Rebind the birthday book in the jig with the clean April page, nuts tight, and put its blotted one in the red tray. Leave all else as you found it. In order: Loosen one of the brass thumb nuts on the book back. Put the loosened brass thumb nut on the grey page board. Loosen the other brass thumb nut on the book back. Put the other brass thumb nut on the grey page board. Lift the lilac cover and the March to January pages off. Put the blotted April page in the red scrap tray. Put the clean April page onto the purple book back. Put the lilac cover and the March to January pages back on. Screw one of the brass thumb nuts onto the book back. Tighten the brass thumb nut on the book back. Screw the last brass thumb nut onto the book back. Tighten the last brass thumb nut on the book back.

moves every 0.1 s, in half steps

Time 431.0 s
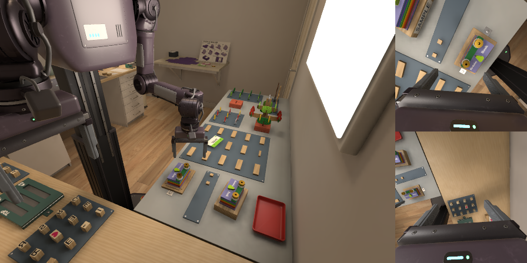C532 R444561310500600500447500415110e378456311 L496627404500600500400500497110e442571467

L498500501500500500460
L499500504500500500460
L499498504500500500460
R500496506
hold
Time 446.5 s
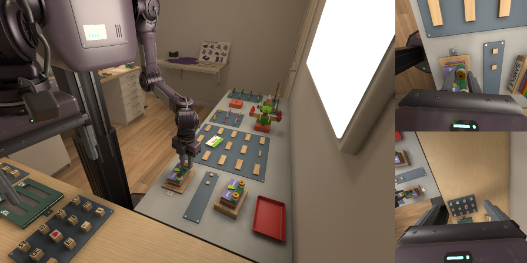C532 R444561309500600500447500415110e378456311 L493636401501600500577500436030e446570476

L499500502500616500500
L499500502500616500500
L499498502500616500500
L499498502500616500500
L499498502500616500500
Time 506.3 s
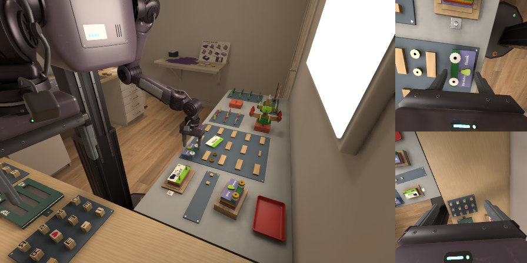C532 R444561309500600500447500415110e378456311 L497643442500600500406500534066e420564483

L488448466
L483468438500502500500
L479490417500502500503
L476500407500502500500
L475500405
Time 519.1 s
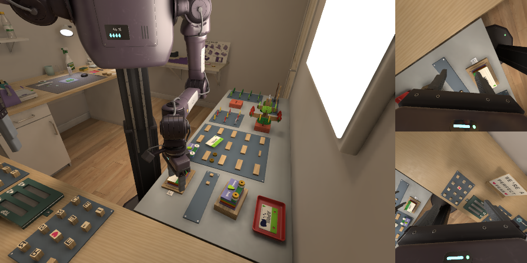C532 R398561321500600500407500464110e346456362 L486624367501600500448500585069e502570455

hold
L502498501
hold
L502498499
hold
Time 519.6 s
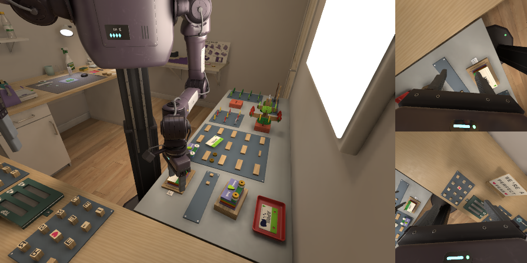C532 R398561321500600500407500464110e346456362 L486624366501600500448501585069e502570455

L501498502
hold
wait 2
B499498504
B498494514
L501498502 B497489527
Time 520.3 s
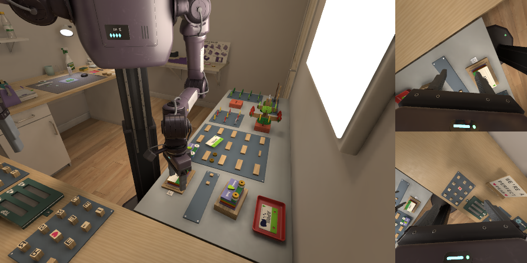C532 R401561320500600500408500462110e346456361 L487624368500600500445501584069e500570456

B496485539
B494480549
B493476557
B493474565
B493472570
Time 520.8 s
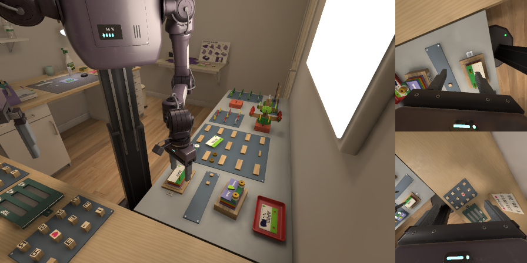C532 R414561313500600500418500443110e353456343 L489624378501600500429501570069e485570466

B493470574
B492470575
B493471574
B493472570
B493474564
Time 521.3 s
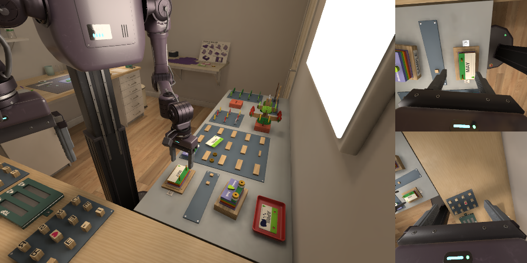C532 R435561308500600500437500422110e368456320 L489624391501600500412501548069e460570475

B494477557
B495481549
B496485538
B497490526
B498495513
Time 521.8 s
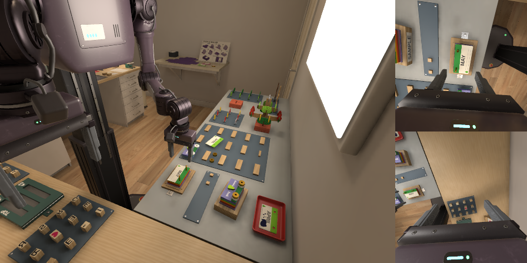C532 R447561308500600500449500414110e380456308 L487624398501600500406501534069e444570477

hold
hold
hold
hold
hold
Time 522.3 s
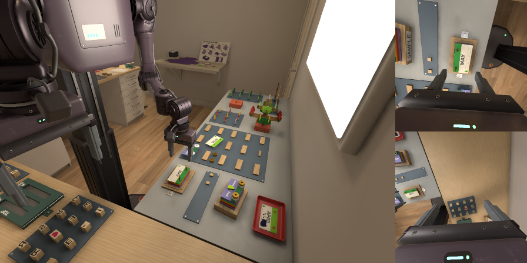C532 R447561309500600500449500414110e380456308 L487624399501600500406501534069e444570477

hold
hold
hold
hold
hold
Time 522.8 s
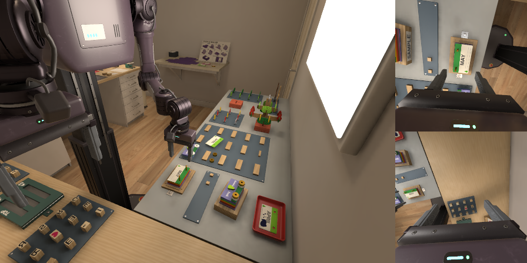C532 R447561309500600500449500414110e380456308 L487624399501600500406501534069e444570477

hold
hold
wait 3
L515500527500504500500
L531500553500506500500
L544500574498508501500
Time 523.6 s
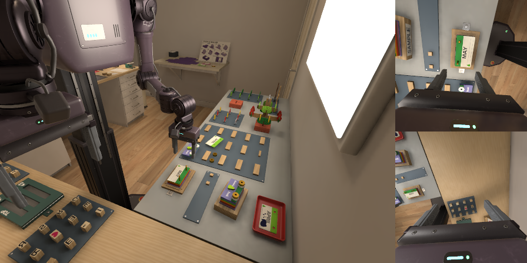C532 R447561308500600500449500414110e380456308 L492624406500600500407500537069e441570479

L552498587498510501500
L555500592500512500500
L555504590502512499500
L553510584502510499500
L550516581500510500500
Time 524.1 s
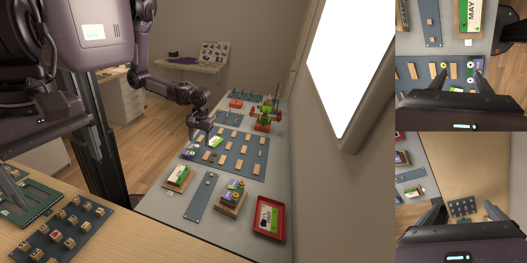C532 R447561309500600500449500414110e380456308 L507626430500600500412500547069e431569479

L547524578500510500500
L543530573502510499500
L544532570501508498500
L544534570499508498500
L543536571500508500500
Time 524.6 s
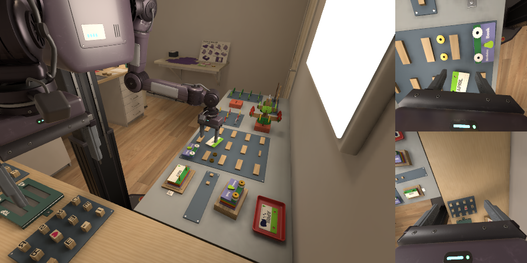C532 R447561309500600500449500414110e380456308 L519635449500600499416500554069e431569471

L541534567500508500500
L537530560501508498500
L530524549502506499500
L516514531500504500500
hold
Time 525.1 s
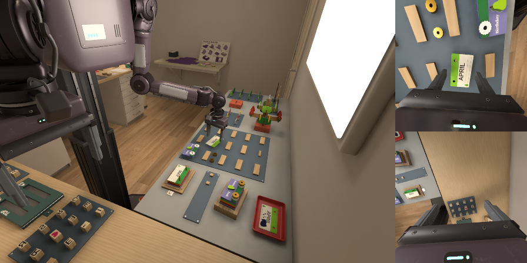C532 R447561309500600500449500414110e380456308 L527641461500600499419500559069e438570468

hold
L499498502
L501500504
L504510507
L505520511
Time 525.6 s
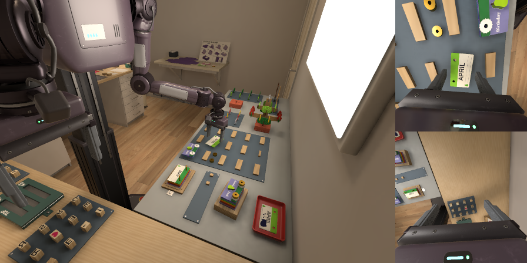C532 R447561309500600500449500414110e380456308 L527643462500600500419500559069e438570468

L503524510
L501524504
L499514502
hold
hold
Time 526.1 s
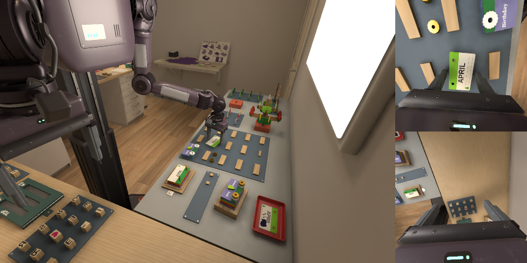C532 R447561309500600500449500414110e380456308 L528647463500600500419500559069e440571468

L498500501500500500485
hold
hold
hold
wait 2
L499484502
